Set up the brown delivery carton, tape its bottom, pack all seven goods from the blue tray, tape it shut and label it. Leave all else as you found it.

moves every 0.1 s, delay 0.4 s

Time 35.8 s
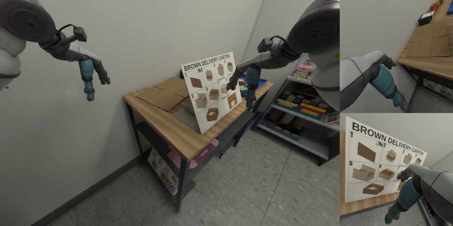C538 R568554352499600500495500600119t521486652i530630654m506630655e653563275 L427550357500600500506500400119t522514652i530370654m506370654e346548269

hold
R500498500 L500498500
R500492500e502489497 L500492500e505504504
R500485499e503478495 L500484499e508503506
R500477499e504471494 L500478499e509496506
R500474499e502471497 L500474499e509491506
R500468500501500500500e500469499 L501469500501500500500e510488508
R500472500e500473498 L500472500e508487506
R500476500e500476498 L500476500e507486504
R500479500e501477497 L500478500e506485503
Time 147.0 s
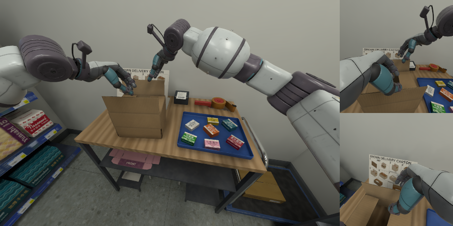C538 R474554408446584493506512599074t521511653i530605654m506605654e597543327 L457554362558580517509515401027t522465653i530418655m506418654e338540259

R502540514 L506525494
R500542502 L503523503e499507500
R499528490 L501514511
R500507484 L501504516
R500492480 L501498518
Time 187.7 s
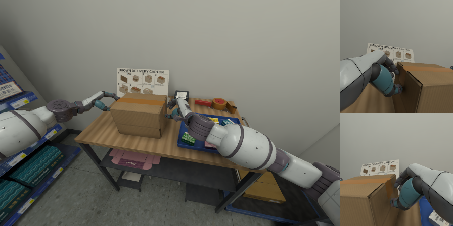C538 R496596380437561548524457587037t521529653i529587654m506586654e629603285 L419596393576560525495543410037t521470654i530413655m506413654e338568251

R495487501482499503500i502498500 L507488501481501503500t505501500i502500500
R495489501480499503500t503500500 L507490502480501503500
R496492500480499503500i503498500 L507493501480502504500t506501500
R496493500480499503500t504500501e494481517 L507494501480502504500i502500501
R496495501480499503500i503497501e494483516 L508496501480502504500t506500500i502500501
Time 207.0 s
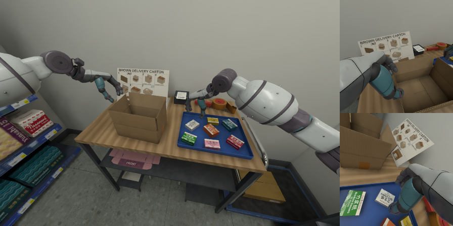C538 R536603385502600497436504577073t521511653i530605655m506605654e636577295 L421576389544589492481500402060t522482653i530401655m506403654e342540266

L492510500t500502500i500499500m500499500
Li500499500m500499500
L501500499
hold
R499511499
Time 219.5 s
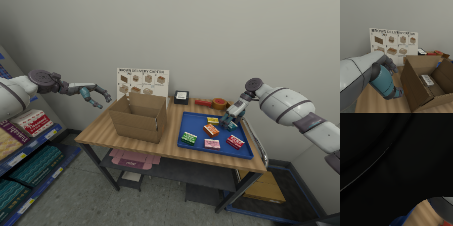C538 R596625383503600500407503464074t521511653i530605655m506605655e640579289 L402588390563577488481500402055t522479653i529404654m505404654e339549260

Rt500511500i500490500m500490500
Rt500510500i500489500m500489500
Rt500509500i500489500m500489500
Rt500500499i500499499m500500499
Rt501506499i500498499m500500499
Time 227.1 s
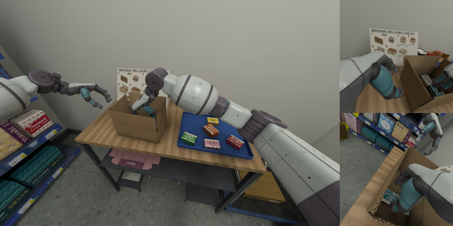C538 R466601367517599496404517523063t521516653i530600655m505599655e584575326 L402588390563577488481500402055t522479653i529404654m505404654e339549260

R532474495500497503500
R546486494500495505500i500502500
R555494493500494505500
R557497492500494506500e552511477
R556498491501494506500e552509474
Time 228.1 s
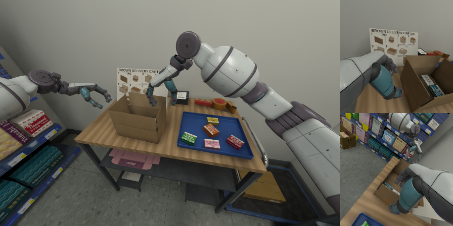C538 R493571363506600499401506514072t521512653i530604655m505604655e607566319 L402588390563577488481500402055t522479653i529404654m505404654e339549260

R547527508499488499500
R546529509499487499500e519506482
R547530510500487499500
R547530510500488499500
R547530509500488498500
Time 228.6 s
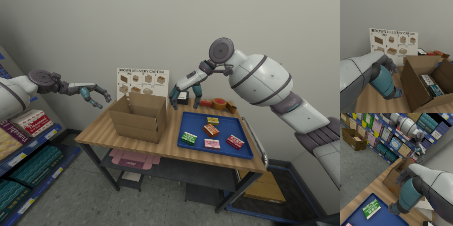C538 R520576363501600500400501498072t521512653i530604655m505604655e625572306 L402588390563577488481500402055t522479653i529404654m505404654e339549260

R546530509499487498500
R546529510499487498500
R546530510500488499500e508501491
R537523508500491499500
R519513503500495499500
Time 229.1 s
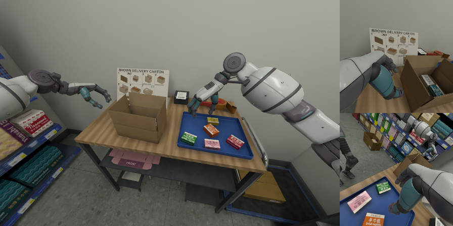C538 R543591368501600501403502477072t521512653i530604655m505604655e634575297 L402588390563577488481500402055t522479653i529404654m505404654e339549260

R504503501
hold
hold
R499520500500498499500
R499539500500496499500
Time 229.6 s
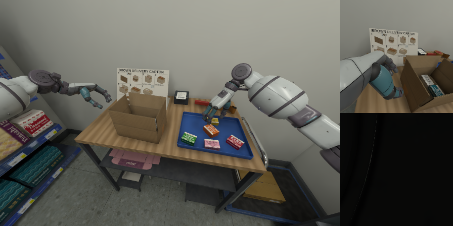C538 R562603371502600501408502460072t521512653i530604655m505604655e637577293 L402588390563577488481500402055t522479653i529404654m505404654e339549260

R499546499
R499537500500498500500
R500531500
R500527499e500507496
R500516499
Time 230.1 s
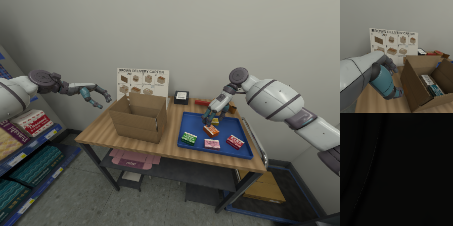C538 R562610372503600501410503457072t521512653i530604655m505604655e636579293 L402588390563577488481500402055t522479653i529404654m505404654e339549260

R500506500
hold
Rt501502500i500499500m500498500
Rt501506500i500495500m500494500
Rt500509500i500492500m500491500
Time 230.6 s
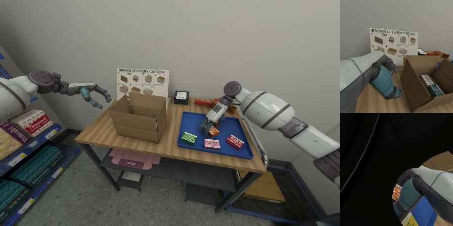C538 R562626371503600501410503456072t521512653i530604655m505604655e636584291 L402588390563577488481500402055t522479653i529404654m505404654e339549260

Rt500511500i500490500m500490500
Rt500510500i500489500m500490500
Rt500504500i500489500m500498500
Rt500501499i500499499m500499499
Rt500507499i500498499m500498499
Rt501512498i500496499m501497499
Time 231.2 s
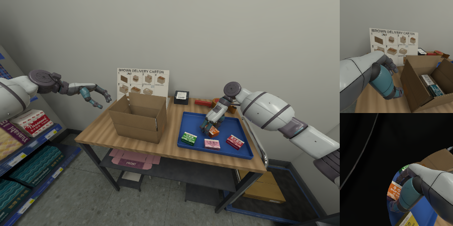C538 R562626371503600501410503456055t521520653i530596655m505595655e636584291 L402588390563577488481500402055t522479653i529404654m505404654e339549260

hold
Rt501512499i499492499m500494499
hold
hold
Rt501512498
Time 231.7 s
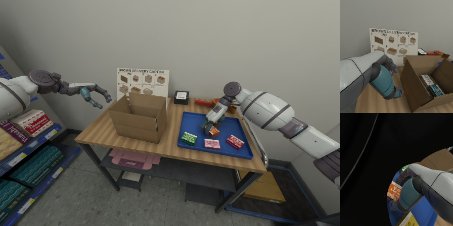C538 R562626371503600501410503456052t521521653i530594655m506593655e636584291 L402588390563577488481500402055t522479653i529404654m505404654e339549260

hold
hold
R499482500
R496464501500501500500
R486454503500505501500
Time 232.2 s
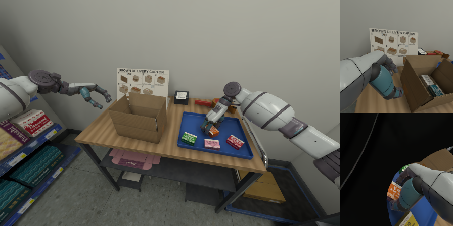C538 R562626371503600501410503456051t522521653i529593655m505593655e636584291 L402588390563577488481500402055t522479653i529404654m505404654e339549260

R475459503500509501500
R466462505500512500500e492490514
R461462506500514500500e490489516
R459462507500515501500e487490517
R459462506500515502500t499512499i500492499e486491516
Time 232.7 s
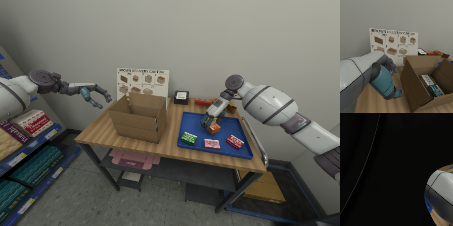C538 R560614372503600501409503458051t522522653i529593655m505593655e635581293 L402588390563577488481500402055t522479653i529404654m505404654e339549260

R460463506500514502500e485490517
R460464506500514501500
R459463506501515501500
R458463506501515501500
R457467506501514501500
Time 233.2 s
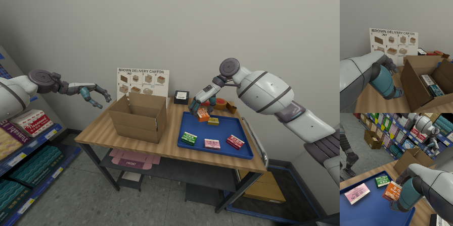C538 R541595375502600500402502481051t522521653i529593655m505593655e630576301 L402588390563577488481500402055t522479653i529404654m505404654e339549260

R456472508500513501500
R454481509500510501500e472488521
R451488511e467490522
R447495512501503500500e462493522
R446499513501503500500e458495522
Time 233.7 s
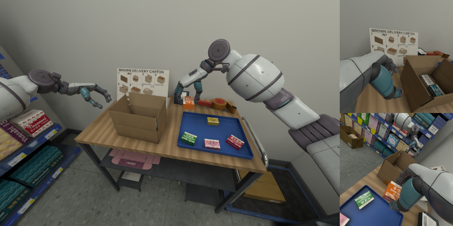C538 R520576378502600499400502506051t521521653i530592655m505593655e619570311 L402588390563577488481500402055t522479653i529404654m505404654e339549260

R445501513e458495520
R446501513501502500500t501513498i500493499
R446502513501502499500
R446501513501503499500
R445501513501503500500
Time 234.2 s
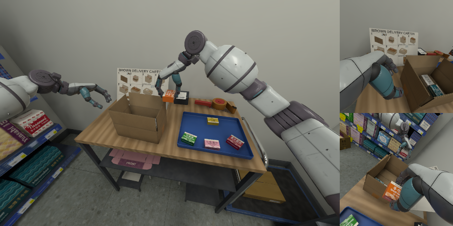C538 R494570383502600499402502517051t521521653i530592655m505593655e601565322 L402588390563577488481500402055t522479653i529404654m505404654e339549260

R446503513501503500500e454491511
R453509511501502500500e460493508
R463518509
R478535505501501500500
R492549502
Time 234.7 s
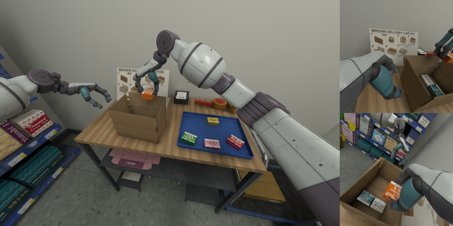C538 R467570389503600498402503522051t521521653i530593655m505593655e578561331 L402588390563577488481500402055t522479653i529404654m505404654e339549260

R500557500
R502556501e508530492
R501556500e507528492
R500556499e505528491
R500556499e503529490
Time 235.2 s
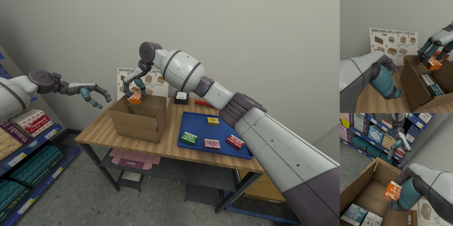C538 R451583393504600498403504524051t521521653i530593655m505593655e565564332 L402588390563577488481500402055t522479653i529404654m505404654e339549260

R500553500e502526491
R501542500
R500529500
R500513500
R500505499
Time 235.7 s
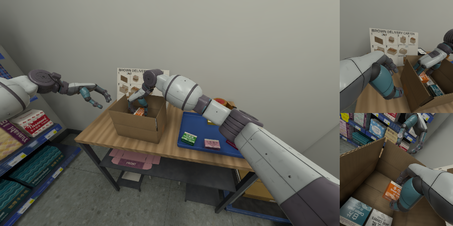C538 R451611393504600499403504524051t521521653i530593655m505593655e567579328 L402588390563577488481500402055t522479653i529404654m505404654e339549260

hold
hold
Rt502512498
Rt501506499i500497499m500497499
Rt499500500i500500501m500499500
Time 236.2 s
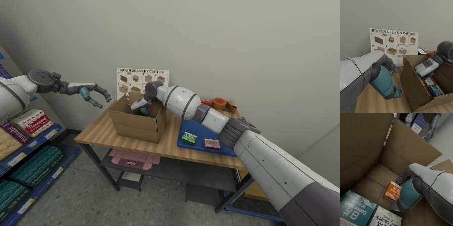C538 R451624393503600499403504524051t521521653i530593655m505593655e567585326 L402588390563577488481500402055t522479653i529404654m505404654e339549260

Rt499500500i500501500m500501500
Rt500499500m500501500
R500501500i500501500m500501500
Rt500499500i500501500m500502500
Rt500496500i500505500m500505500
Rt500495500m500505500
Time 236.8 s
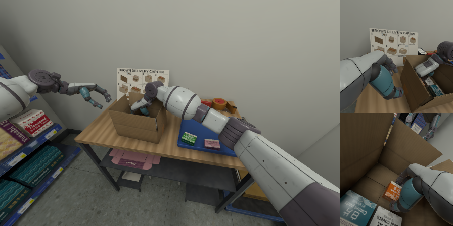C538 R451624393503600499403504524054t521520653i530594655m505593655e567585326 L402588390563577488481500402055t522479653i529404654m505404654e339549260

Rt501498500
Rt501501500
R500488500
R500467500
R500448501
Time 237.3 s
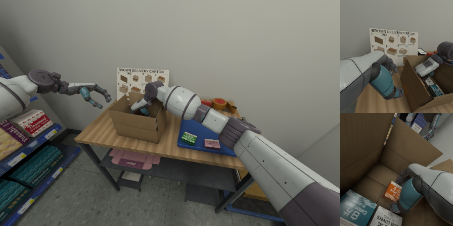C538 R451624393503600499403504524062t521516653i530598655m505598655e567586326 L402588390563577488481500402055t522479653i529404654m505404654e339549260

R500443501e499470510
R500444500m501500500e498469510
R500444500e497470509
R500445501e495471508
R500444501e494469508
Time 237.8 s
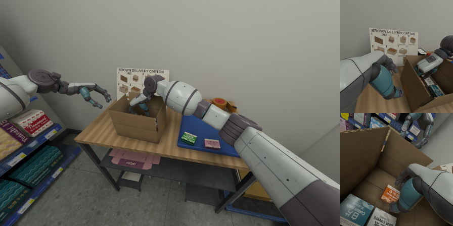C538 R451613393503600499403503524062t521516653i530599655m505600655e567581327 L402588390563577488481500402055t522479653i529404654m505404654e339549260

R505449499500499500500t500497500i500503500m500503500e500473505
R515459496t500495500i500505500m500505500
R529473493500497500500
R543486489499496501500
R552495486499495501500
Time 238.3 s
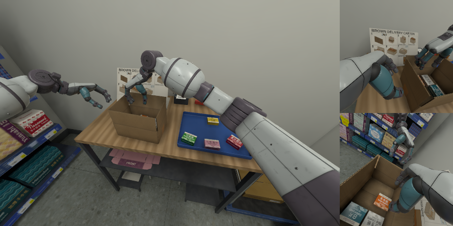C538 R451585393503600499403503524062t521517653i530599655m506600655e566565332 L402588390563577488481500402055t522479653i529404654m505404654e339549260

R555498486499495501500e548507488
R555498486500494500500
R554498485499494500500
R554498485499495500500
R555498485499495500500
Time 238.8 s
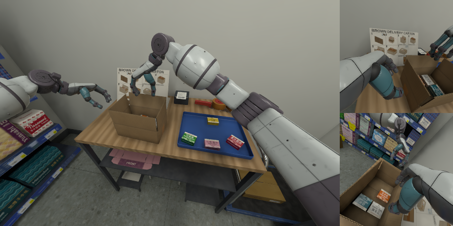C538 R467572389502600500402502519072t521512653i530604655m506604655e578563330 L402588390563577488481500402055t522479653i529404654m505404654e339549260

R555499485499495500500
R555499485499494500500e540502479
R554502485499494500500e539502478
R553505485499493500500e537503477
R551511484498491500500e534506476
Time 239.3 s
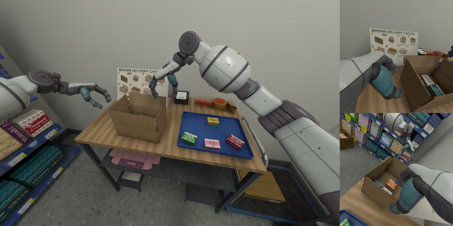C538 R494571381501600501400501510072t521512653i530604655m506604655e601566322 L402588390563577488481500402055t522479653i529404654m505404654e339549260

R550514484499489499500
R550519483499487499500
R549522483499487499500
R549523483499487499500
R549523483499486499500
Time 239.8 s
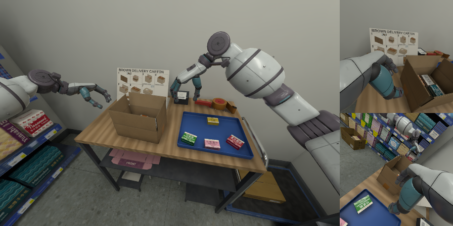C538 R521572374500600501400500498072t521512653i530604655m506604655e621568310 L402588390563577488481500402055t522479653i529404654m505404654e339549260

R549523483499486499500
R548523483499486499500e523502474
R548523483499487498500e523498474
R549522483499487498500
R549523482499487499500
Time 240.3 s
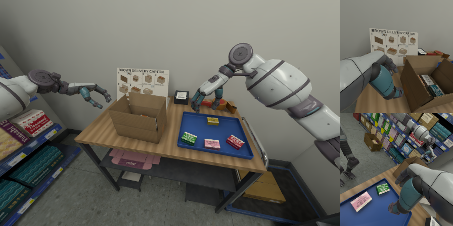C538 R546582365501600502403501476072t521512653i530604655m506604655e635572297 L402588390563577488481500402055t522479653i529404654m505404654e339549260

R549522483499486499500
R549523483499486499500
R549523483499487499500
R539519486499490499500
R520510493
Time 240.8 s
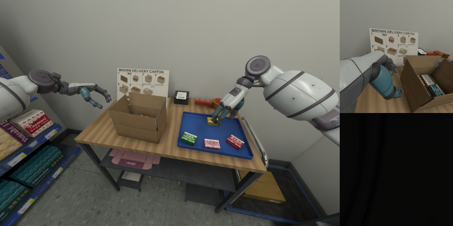C538 R571593357502600502411502454072t521512653i530604655m506604655e647573283 L402588390563577488481500402055t522479653i529404654m505404654e339549260

R505503498500498499500e502496499
hold
hold
R500521500
R501539500
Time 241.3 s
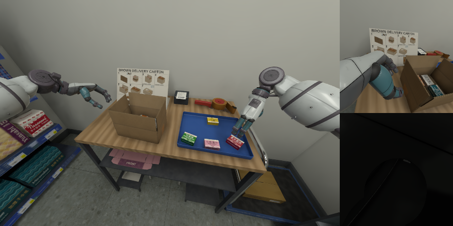C538 R590603350502600502421502439072t521512653i530604655m506604655e654572272 L402588390563577488481500402055t522479653i529404654m505404654e339549260

R500546499
R500536500
R499531500
R500526500
R500517500
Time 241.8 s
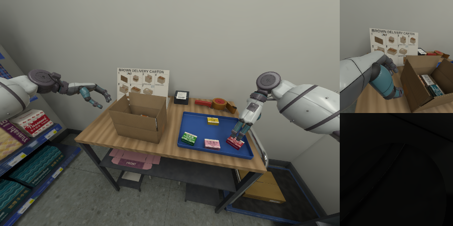C538 R591610350502600502422503438072t521512653i530604655m506604655e654573271 L402588390563577488481500402055t522479653i529404654m505404654e339549260

hold
hold
Rt500503500i500499500m500498500
Rt500507500i500495500m500494500
Rt500510500i500492500m500491500
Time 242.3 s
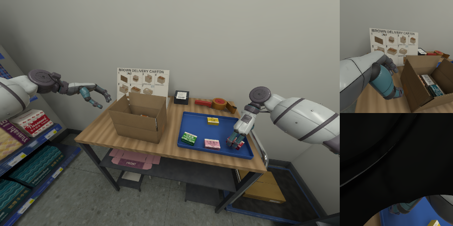C538 R591625350502600502422503438072t521512653i530604655m506604655e654578269 L402588390563577488481500402055t522479653i529404654m505404654e339549260

Rt500511500i500490500m500490500
Rt500510500i500489500m500490500
Rt500509500i500489500m500494500
Rt500499500i500499500m500499499
Rt500504499i500498499m500499499
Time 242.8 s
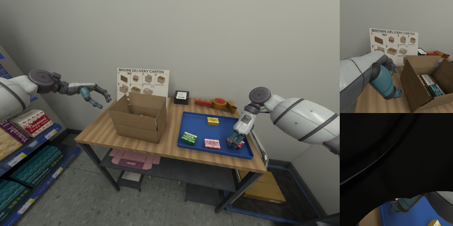C538 R590625350502600502422503438057t521520653i530598655m506597655e654578269 L402588390563577488481500402055t522479653i529404654m505404654e339549260

Rt501510498i500495498m500497498
Rt501512498m500497499
Rt501512498i500492499m500495499
hold
hold
R498482500e501491503
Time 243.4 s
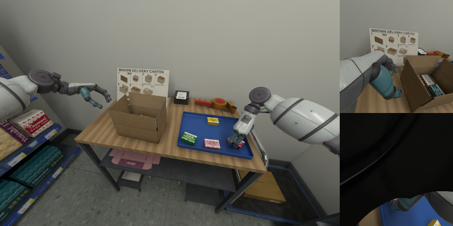C538 R591625350502600502422503438048t521523653i530592654m506592654e654578269 L402588390563577488481500402055t522479653i529404654m505404654e339549260

R495464500
R483456502500505500500
R469465503499509500500
R457470505499513500500
R453471505500514501500
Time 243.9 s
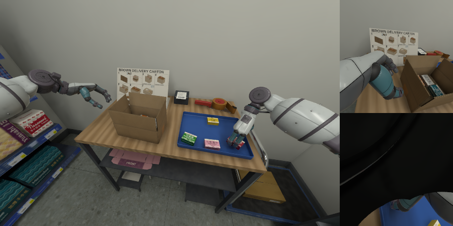C538 R590624350502600502422503438047t522524653i530591655m506592654e654577269 L402588390563577488481500402055t522479653i529404654m505404654e339549260

R451472505500515501500e490499517
R451471505500514501500
R450471505500514501500
R450472505501515502500
R450472505501515502500
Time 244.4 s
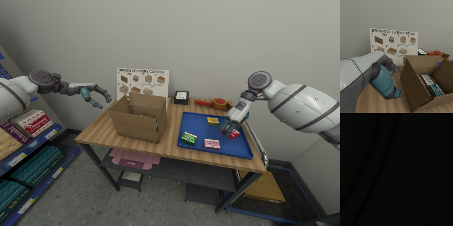C538 R575605351503600501413503451047t522524653i530591655m506591654e651576276 L402589390563577488481500402055t522479653i529404654m505404654e339549260

R450472505500515502500e483496523
R450471505500514501500
R451472505501515501500
R450472505501515501500
R450473506501514502500
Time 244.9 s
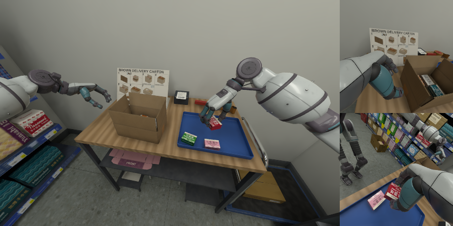C538 R549590354502600500403502475047t522524653i530591655m506591654e643575287 L402588390563577488481500402055t522479653i529404654m505404654e339549260

R449476507501513502500
R448482508501512501500e469491528
R446489509501509500500e465491529
R445494511502505500500e461493529
R444499512503503500500
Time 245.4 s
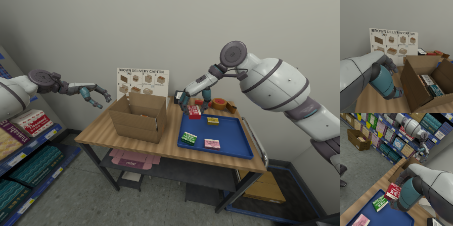C538 R527577356502600499400502498047t522524653i530591655m506591654e631572301 L402588390563577488481500402055t522479653i529404654m505404654e339549260

R444500513503503500500
R443501513503503499500
R443501513503503499500
R443502512503503499500
R444502513503503500500e455493517
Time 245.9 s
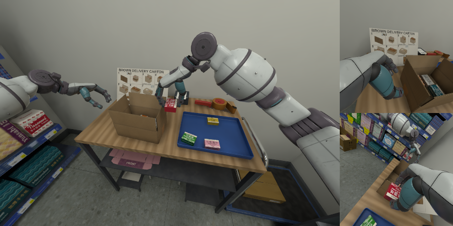C538 R497570361502600501401502514047t522524653i530591655m506591654e612568316 L402588390563577488481500402055t522479653i529404654m505404654e339549260

R443502513503503500500e454490516
R444502513503503500500
R447506511503503499500
R454512510503503499500
R470528507
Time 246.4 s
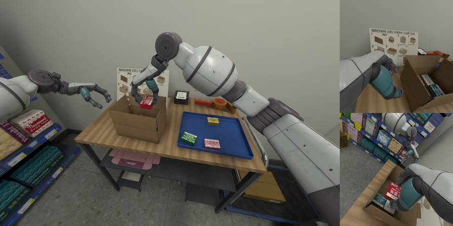C538 R468570367504600503402503519047t522524653i530591655m506591654e588565327 L402588390563577488481500402055t522479653i529404654m505404654e339549260

R486544504
R498556502
R501558501e509531491
R501559500e510530490
R500558499e508530489
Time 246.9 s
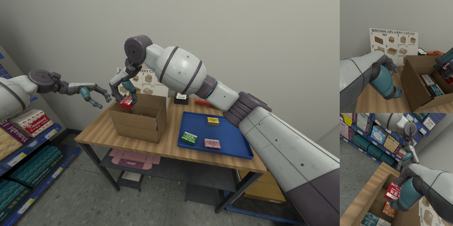C538 R444575372506600506403504524047t522524653i530591655m506591654e567563332 L402588390563577488481500402055t522479653i529404654m505404654e340549260

R499558498e507531488
R500555499e504528489
R501544500e503522491
R501530500e502515493
R500515500e502508496
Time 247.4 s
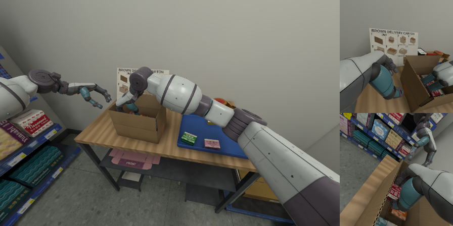C538 R443604372506600507403504524047t522524653i530591655m506591654e570578328 L402588390563577488481500402055t522479653i529404654m505404654e339549260

hold
hold
hold
hold
Rt500506499i500496499m500498499
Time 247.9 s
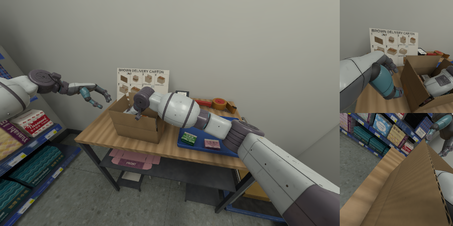C538 R443624372506600507403504524047t522524653i530591655m506591655e571588324 L402588390563577488481500402055t522479653i529404654m505404654e339549260

Rt500501500i500499500m500499500
Rt500499500i500501500m500501500
Ri500501500m500501500
Rt500499500i500501500m500501500
Ri500501500m500501500
